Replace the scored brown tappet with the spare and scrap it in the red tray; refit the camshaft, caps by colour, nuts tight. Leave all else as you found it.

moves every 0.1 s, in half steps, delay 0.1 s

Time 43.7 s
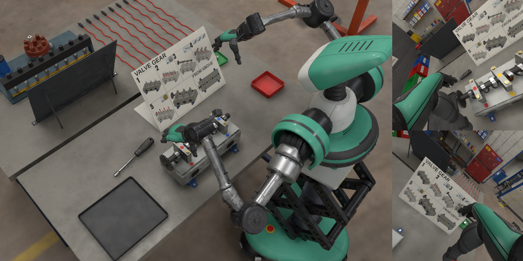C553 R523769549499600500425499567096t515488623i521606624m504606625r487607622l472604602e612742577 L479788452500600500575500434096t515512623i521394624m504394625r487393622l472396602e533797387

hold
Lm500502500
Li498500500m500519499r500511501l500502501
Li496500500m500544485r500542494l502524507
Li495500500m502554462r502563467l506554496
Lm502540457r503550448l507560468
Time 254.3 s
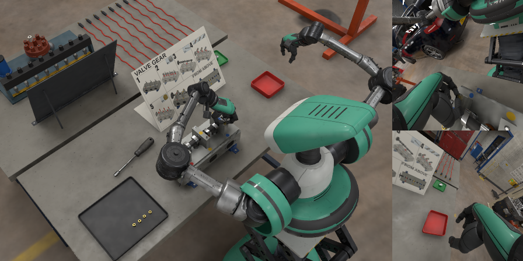C553 R588786564500600500457500590022t515521624i516572625m506544574r490540566l479539560e670771510 L519811495499600500403499478000t517465606i519444607m506456564r490459558l478459552e473757413

L499498497503392499500m500500499
L499496497502400501500r499499499
L501496498502412501500e565384480
L503496499502416501500
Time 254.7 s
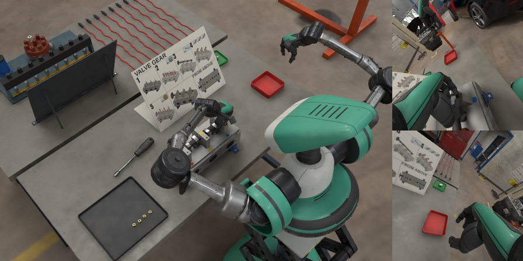C553 R588786564500600500457500590022t515521624i516572625m506544574r490540566l479539560e670771510 L519811494500600499454499411000t517465606i519444607m506455563r490458556l478458551e479735399

L503496499502416501500e651358518
L503494497500416500500
L501494498499418502500e678416532
L501496498501420503500e618460527
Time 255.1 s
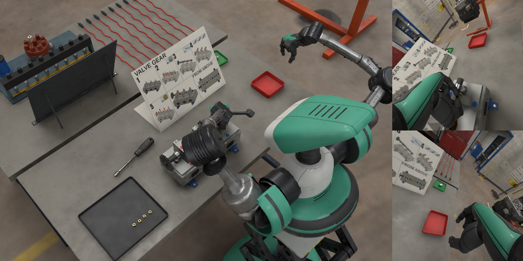C553 R588786564500600500457500590022t515521624i516572625m506544574r490540566l479539560e670771510 L519811494501600499513499401000t516465606i519444608m506455563r490458556l478458551e512710404

L503498499501420503500t503492496i502507496r500499500e555490525
L503498499500412500500e515508535
L504498500500400500500e491524552
L506500500499392502500e476540570
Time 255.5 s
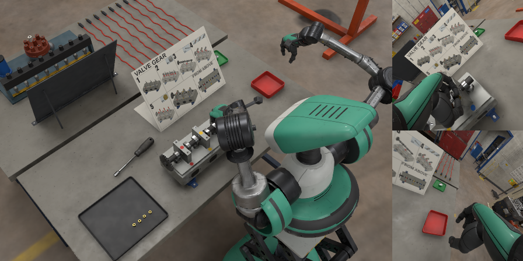C553 R588786564500600500457500590022t515521624i516572625m506544574r490540566l479539560e670771510 L519811493501600500569500427000t517465606i520444608m506455563r490457556l478458551e518711411

L507500503499388502500e465556581
L506500502499388502500e461570586
L506502502500388500500t502493497i500508495e458584585
L506502502500388500500t501497499i500504498e459594581
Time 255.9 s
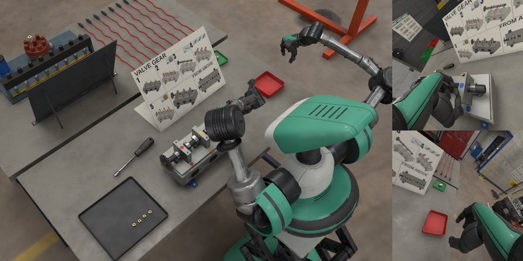C553 R588786564500600500457500590022t515521624i516572625m506544574r490540566l479539560e670771510 L519810493500600501600500501000t517464606i520444608m506455563r490457556l478458551e510725428

L506502502498388499500t500501500i501500500e458604572
L506502502498418499500i501499500e469582548
L502504501498462499500t500503500
L501502498500518500500t500503501i500499499
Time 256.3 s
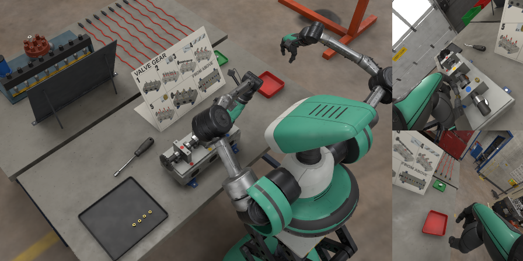C553 R588786565500600500457500591022t515521624i516572625m506544574r490540566l479539560e670771510 L520811493500600500578500563001t517465605i520442609m506455563r490457556l478458551e503740438

L501500498500572500500t500504501i500497500e489472472
L498498499500604500500t500502500i500496499
L496498499500612500500
L498498499500612500500i499497500m500501504r500501502l500501501
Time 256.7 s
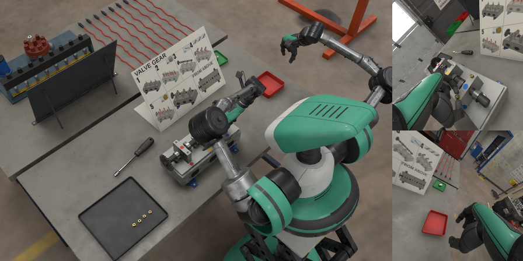C553 R588786564500600500457500590022t515521624i516572625m506544574r490540566l479539560e670771510 L520811493500600500599500513007t517469606i520439608m506455563r490457556l478458551e497735429

L497498501500612500500i498499500m500501506r500500504l501502505
L497500501500612500500m500500506r500501503l500501503
L497500501501612498500t501501501m500500506r500502506l501501505e429524416
L499498502501612498500m500500505l501501504
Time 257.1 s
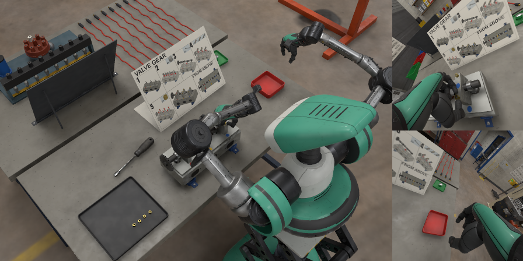C553 R588786564500600500457500590022t515521624i516572625m506544574r490540566l479539560e670771510 L519811494500600500576500435007t517469606i518437608m506456569r490458560l478460555e483737413

L499498502501612498500m500500504r500499503e439542417
L497500501501606498500r500500502l500500502
L497500503501596498500r500500502
L497500503501588496500l500500501e471548470
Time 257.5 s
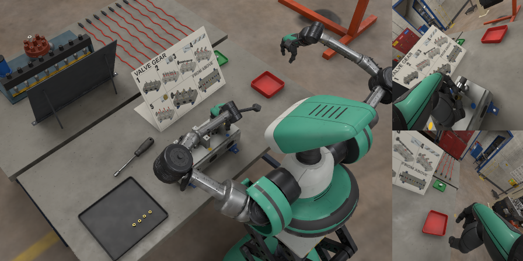C553 R588786564500600500457500590022t515521624i516572625m506544574r490540566l479539560e670771510 L519810494499600499506499400008t518469607i518437608m506456574r490459565l479461559e472746400

L499500504501586496500
Re500500500 L500500504501586498500e474582507
L501502503499590497500e478612530
L499504502499600497500
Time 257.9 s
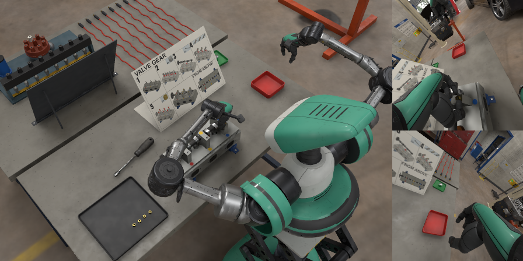C553 R588786564500600500457500591022t515521624i516572625m506544574r490540566l479539560e670771510 L519810494498600500445499417008t518469607i518437608m506456574r490459566l478461559e467763401

L500502500499610497500
L504500500498614499500
L504500500498614499500t500495499i500505500
L504500500498614499500e550510595
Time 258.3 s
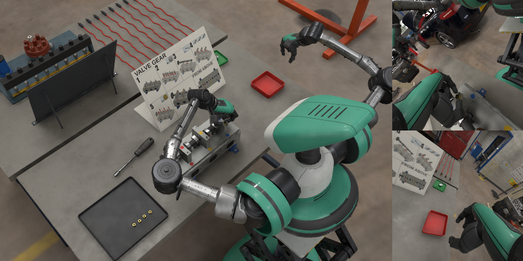C553 R588786564500600500457500590022t515521624i516572625m506544574r490540566l479539560e670771510 L519811494499600501402499482008t518469607i518437608m506456574r490459566l478461559e472773417

L505500498498612499500t500496500i501505500
L505500498497612501500t500502500i501505500e565490588
L503500497497592501500i501505500e556480566
L503498499497550501500t500501499i500501499
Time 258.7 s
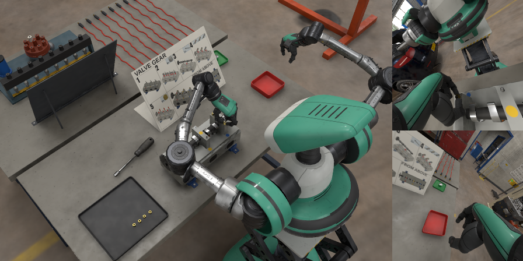C553 R588786564500600500457500590022t515521624i516572625m506544574r490540566l479539560e670771510 L520811494501600501415500552002t518466607i519443608m506456574r490459566l478461559e481773431

Lt500497498i500502497m500500499r500500499l500500499
Lt501493497i501505496m500500497r500500497l501500497
Li501506497
Lt501494498i501507498m500500497r500500497l501499497
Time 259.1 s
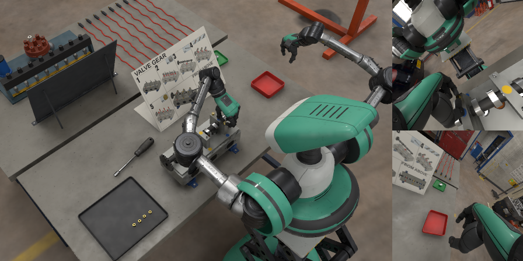C553 R588786564500600500457500590022t515521624i516572625m506544574r490540566l479539560e670771510 L520811494500600500428500570000t518465605i519444607m506456572r490459564l479461558e485771435

L498498499499494502500t500494498i501507497m500500497r500500497
L498500499499458502500t500493498i501507497m500500497l500500498
L497500501502414501500m500500497r500500497l500500498e449504442
L495500502502392501500t501493497m500500497l500500498
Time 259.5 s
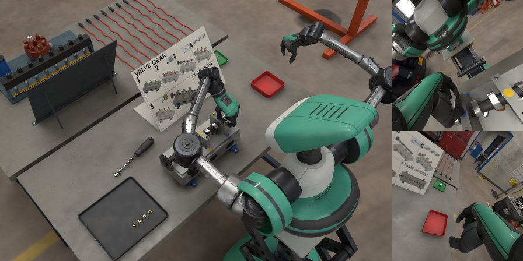C553 R588786565500600500457500590022t515521624i516572625m506544574r490540566l479539560e670771510 L520811494499600500415499553000t517465606i519445607m506456568r490459561l479460555e480771429

L494500500501386498500e441496412
L494500500501386498500m500500497r500499497l500499498
L494500498501386498500e459480405
L496500499501388498500
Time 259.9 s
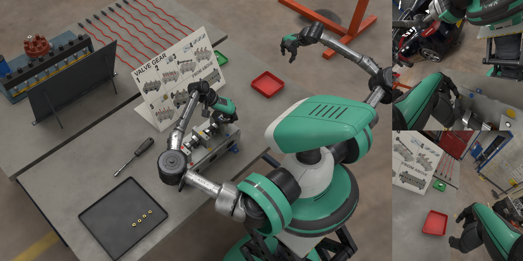C553 R588786564500600500457500590022t515521624i516572625m506544574r490540566l479539560e670771510 L519811495499600500404499473000t517465606i519444608m506456565r490459557l478459552e469769411

L497500497502390501500m500499498r500499499l500499499e485448426
L499500497502398501500e497434445
L501500498503406499500
L501500496501408498500
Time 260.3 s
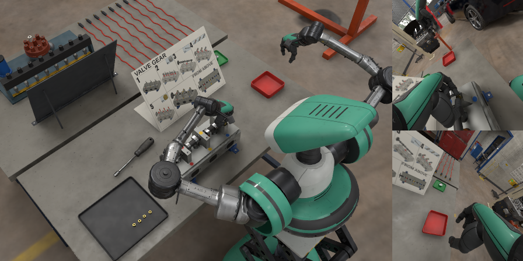C553 R588786564500600500457500590022t515521624i516572625m506544574r490540566l479539560e670771510 L519811495499600500450499413000t517465606i519444608m506455562r490458556l478458551e468758399

L501498496500408500500e522436504
L503500497499408502500e530434524
L503500497499402502500
L505500498499392502500e548448567
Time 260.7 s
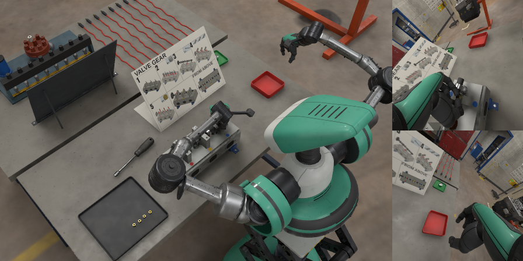C553 R588786564500600500457500590022t515521624i516572625m506544574r490540566l479539560e670771510 L518810494500600500507500400000t517465606i519444608m506455562r490458556l478458551e472748400

L505500498499388502500
L507500498499386502500e569460590
L507500498499386504500
L506500500499386504500
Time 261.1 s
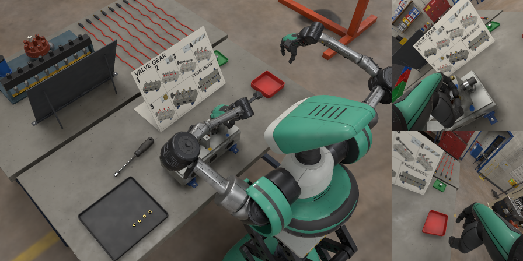C553 R588786564500600500457500590022t515521624i516572625m506544574r490540566l479539560e670771510 L519810493501600500583499445000t516465606i519444608m506455562r490458556l478458551e486738420

L508502501499386502500e564506580
L507502503499386502500t502494497r500499500e561512570
L506502502497386501500t501498499i501503498e563508560
L506502502499390502500t500501500i500501500r500501500
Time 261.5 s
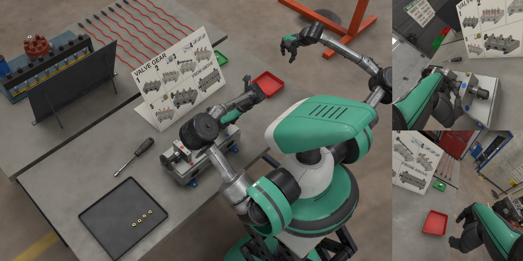C553 R588786564500600500457500590022t515521624i516572625m506544574r490540566l479539560e670771510 L520811493500600501597500525000t517465606i519444608m506455562r490457556l478458551e499739434

L506500502499424502500t500501500i500499500r500501500
L504502501498472499500t500502501i500499500
L500500500498530499500t500503500i500498499e500484489
L498500499500582500500t500505501i499496500
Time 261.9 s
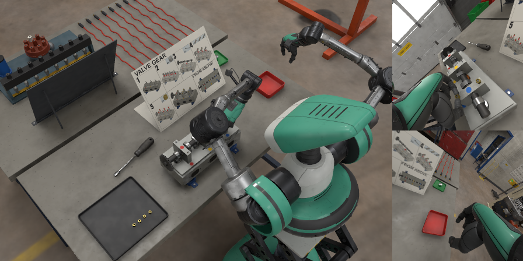C553 R588786565500600500457500590022t515521624i516572625m506544574r490540566l479539560e670771510 L520811493500600500579500561003t516466606i518442608m506455562r490458556l478458551e502740437

L498498499500606500500t500502500i499496500
L498498499500612500500i499496500m500501503r500501502l500501502
L497498501500612500500t501499500m500501506r500500503l500502504
L497498501501612498500i500499500m500502507r500501503l500501502
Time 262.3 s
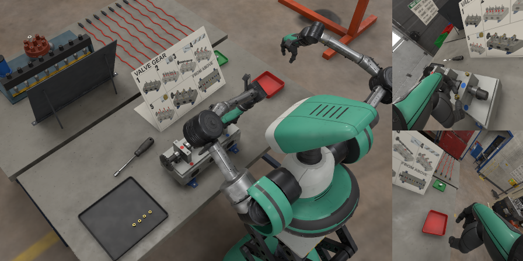C553 R588786564500600500457500590022t515521624i516572625m506544574r490540566l479539560e670771510 L520811493500600500599500488008t516469606i518437608m506456564r490459557l478459552e492736426

L497498501501612498500m500501507r500501506l501502503e433508417
L497500501500614500500i500501500m500500505l501502503
L497500501500614500500m500499504r500500504l501502503e436534414
L497500501501612498500l500500502
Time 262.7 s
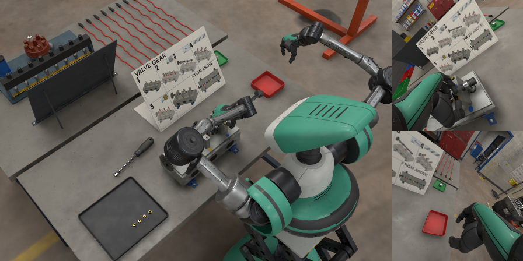C553 R588786564500600500457500590022t515521624i516572625m506544574r490540566l479539560e670771510 L519810494499600499557500418007t517469606i518437608m506457572r491460563l479462556e478740409

L497500501501602496500r500500502l500500502e454546434
L497500501501592496500
L499500502501588498500l500500501
L499500504501586498500l500499501
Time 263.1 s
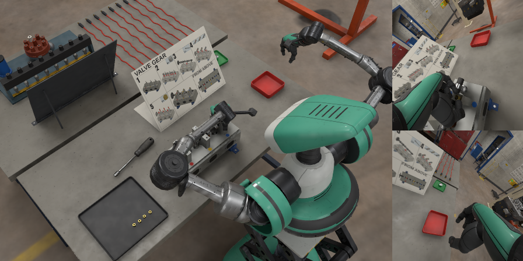C553 R588786564500600500457500590022t515521624i516572625m506544574r490540566l479539560e670771510 L519810494499600500487500401007t517469606i518437608m506456574r491460566l479462559e470750399

L499500504499586497500e477588511
L499502502499592497500e482602530
L500504500499600497500
L502502501499606497500
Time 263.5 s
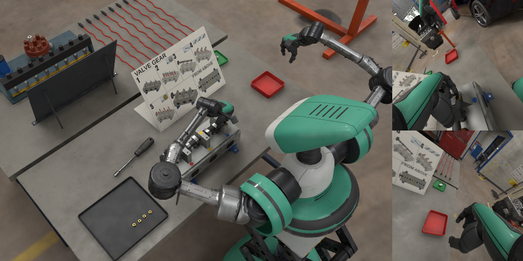C553 R588786564500600500457500591022t515521624i516572625m506544574r490540566l479539560e670771510 L519811494498600500428499430007t517469606i518437608m506456574r491460566l478461559e467768404

L504498501499610497500
L506500500498614499500t500495500i501505500e540520592
L505500498498614499500i500501499
L505500498498614499500e558498590
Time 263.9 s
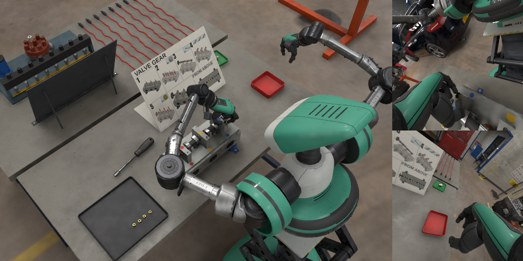C553 R588786564500600500457500590022t515521624i516572625m506544574r490540566l479539560e670771510 L519811495499600501400499505003t517466606i518439608m506456574r491460566l478461559e475773422

L503502497497614501500t500502500i500501500
L503500497497588501500t501501499i501505499m500500499r499500499l501500499e554482567
L503498499497544501500t501498498i501507498m500500497r499500497l501500497
L501498498t501496497i501506497r500500497
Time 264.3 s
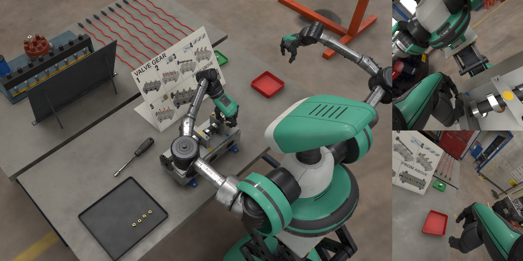C553 R588786565500600500457500590022t515521624i516572625m506544574r490540566l479539560e670771510 L520811494501600501427500568002t518466606i519442607m506456573r490460565l479461559e485771435

Lt500495498i501505498m500500497r500500497l501500497
Lt500494498i501505498m500500497r500500497l501500498
L500498500499474502500t500494498i501506498m500500497l500500498
L499500502499430502500t501493497i501507497m500500497r500500497l500500498e461502456
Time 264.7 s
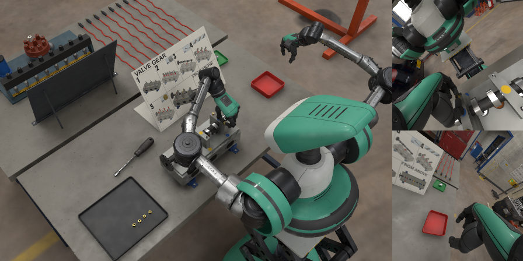C553 R588786564500600500457500590022t515521624i516572625m506544574r490540566l479539560e670771510 L520811494500600500427500568000t518465606i519444607m506456569r490460561l479461555e484771434

L497500501500398500500m500500497l500500498
L496498500501388498500m500500497r500499497l500499498e440498414
L496498500501388498500m500500497l500499498
L496498499502388501500e455482404
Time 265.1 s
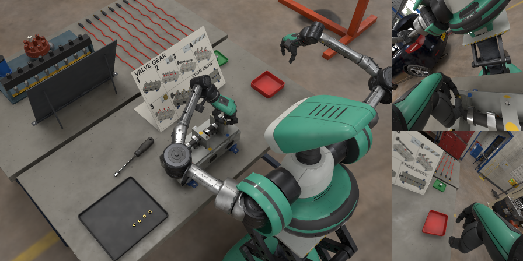C553 R588786564500600500457500590022t515521624i516572625m506544574r490540566l479539560e670771510 L520811495499600500400499502000t518464606i519444608m507456565r490460558l479460553e472770417

L496500499502388501500m500499498r500499499l500499499
L498498499501390498500e479456419
L499498497501394498500
L499498497502404501500r499499499l500499499e505432457
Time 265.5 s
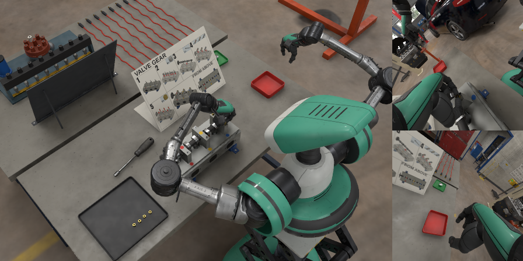C553 R588786564500600500457500590022t515521624i516572625m506544574r490540566l479539560e670771510 L519811495500600499430499428000t518464606i519444607m507455563r490459557l478459551e467762401

L501498498502410501500
L503498499500412500500
L503498499499412502500e526438516
L503498497499406502500
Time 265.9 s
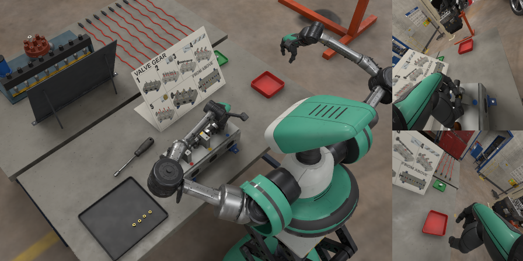C553 R588786564500600500457500590022t515521624i516572625m506544574r490540566l479539560e670771510 L518811494501600500482500402000t517465606i519444608m507455563r490458556l478458551e469752398

L505498498499396502500e545440555
L504498500499390504500
L504498500499388504500e565458588
L504498500500386504500
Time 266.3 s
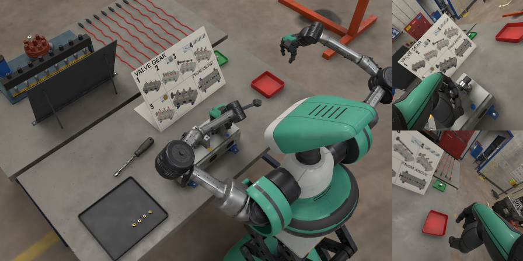C553 R588786564500600500457500590022t515521624i516572625m506544574r490540566l479539560e670771510 L519811493501600500562499422000t517465606i519444608m507455563r490458556l478458551e481739413

L506498500499386504500e573482589
L506500500499386504500
L506500502499386502500
L506500502497388501500t501496498i501505497r500499500e555518565
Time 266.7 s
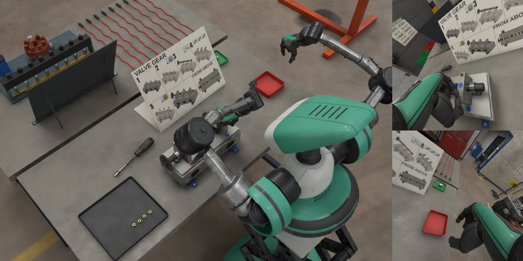C553 R588786564500600500457500590022t515521624i516572625m506544574r490540566l479539560e670771510 L519811493500600501599500484000t517464606i519444608m507455563r490458556l478458551e492737426

L506500502497388501500t500499500i500501500r500499500e554514555
L506500502497404501500t500501500i500499500r500501500
L504500501497446501500t500502500i500498500r500501500
L502500501498500499500t500503501e508494501
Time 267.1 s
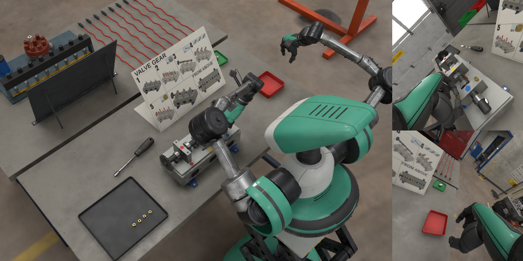C553 R588786564500600500457500591022t515521624i516572625m506544574r490540566l479539560e670771510 L520811493499600500578500562001t517465606i518442608m507455563r490458556l478458551e503741438

L498498499500558500500t500503500i500498500e498468476
L497498497500598500500t500503500i499497500
L499498497498612499500i499497500m500500501l500500501
L497498501500612500500m500501505r500502503l500501501
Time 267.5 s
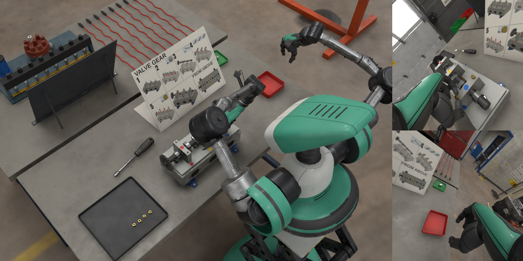C553 R588786564500600500457500590022t515521624i516572625m506544574r490540566l479539560e670771510 L520811493500600500598500519006t517468606i518439608m507455563r490458556l478458551e498736430

L497498503501612498500m500502507r500501506l501502505
L497498501501612498500t501500500m500501507r500501505l501502506
L497498501501612498500m500500506e431516416
L497498501501612498500r500500502l500500503
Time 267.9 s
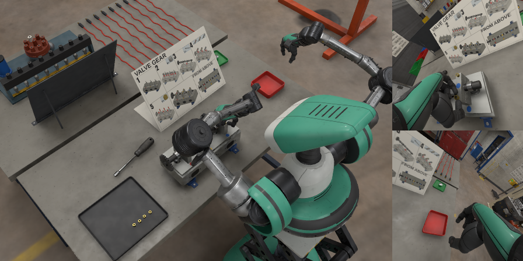C553 R588786564500600500457500590022t515521624i516572625m506544574r490540566l479539560e670771510 L519811494500600500586500449007t517469606i518437608m507457570r490460561l478460555e487736419

L497498501501612498500r500500502e438538415
L497500501501608498500m500500501r500500502l500500502
L499500504503598499500m500500501r500500502
L499500504501590496500r500500502l501500501e468548465
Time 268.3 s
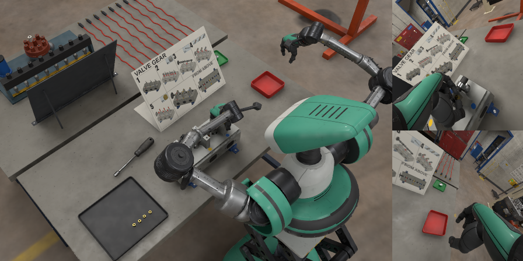C553 R588786564500600500457500590022t515521624i516572625m506544574r490540566l479539560e670771510 L519810494499600499512499401007t518469606i518437608m507457573r490460564l478460559e473746400

L499500502501586498500l501501501
L499500502501586498500r500500501e474574501
L499502502499588497500e477600521
L499502502499596497500
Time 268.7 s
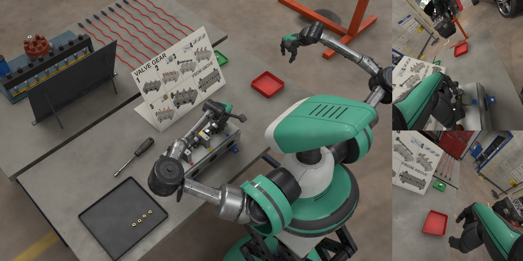C553 R588786564500600500457500590022t515521624i516572625m506544574r490540566l479539560e670771510 L519810494498600500449499414007t518469606i518437608m507457574r490460566l479461560e468761400

L501504503499604497500
L503500503499610497500
L504500500499612497500t500498501i501503500
L505500498498614499500t500495501i501505500e544516593
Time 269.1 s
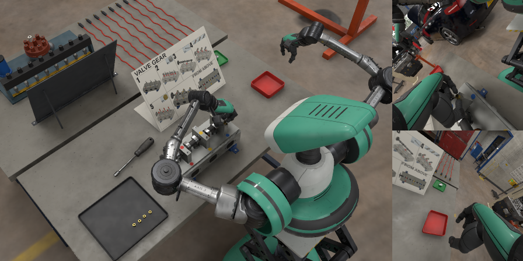C553 R588786564500600500457500590022t515521624i516572625m506544574r490540566l479539560e670771510 L519811495499600500407499464007t518469606i518437608m507457574r490460566l479461560e469770410

L505500498497614501500t500496500i501505500
L503500497497614501500t500497500i501505500e563496590
L503500497497606501500t500503499i500501499e562484574
L503498499497566501500t500500498i500502498r500500499l500500499
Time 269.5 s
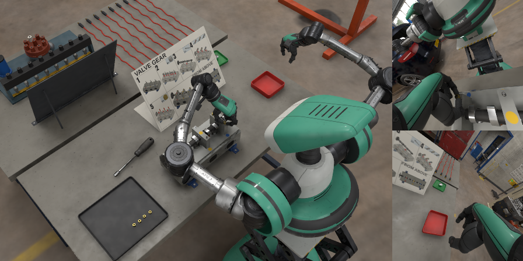C553 R588786564500600500457500590022t515521624i516572625m506544574r490540566l479539560e670771510 L520811494500600501416500554001t518465607i519443608m507457574r490460566l479461560e483771433

L501500498497524501500t500496497i500505497m500500497r500500497l500500497
Lt500493497i501507497l501500497
Li501506497m500500497r500500497
L500498500499492502500t501493498i501507497m500500497r500500497l501499497
